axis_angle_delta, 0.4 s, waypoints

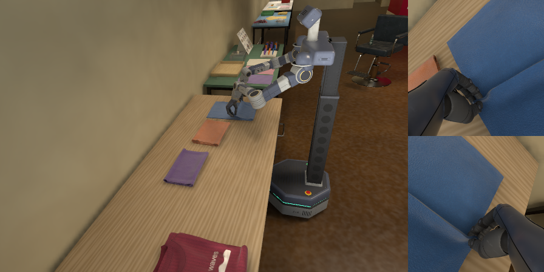R 521 -185 861, -32 0 -95, 95 0 -32, 0, tips 16 41 124, 22 53 126, 4 52 126, -12 47 122, -28 49 109. L 522 79 862, -33 0 -94, -94 0 33, 0, tips 15 -43 122, 21 -58 125, 4 -57 125, -12 -53 122, -28 -55 109. Base. Camera 145 1799 1801, 30 -79 -54, -95 -30 -9

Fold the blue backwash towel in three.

right position: 0.8 0.0 -1.1; rotation: 0.01 -1.00 0.01 5.5; thumb: 0.2 1.8 -0.8; index: -0.3 -1.4 -0.5; middle: 0.0 -0.6 -0.3; ring: 0.0 0.1 0.0; little: 0.0 0.0 0.0
left position: 0.7 0.0 -1.2; rotation: 0.00 -1.00 -0.01 5.7; thumb: 0.2 -1.3 -0.6; index: -0.1 1.0 -0.3; middle: 0.0 0.4 -0.2; ring: 0.0 0.0 0.0; little: 0.0 0.0 0.0
base: 0.0 0.0 0.0
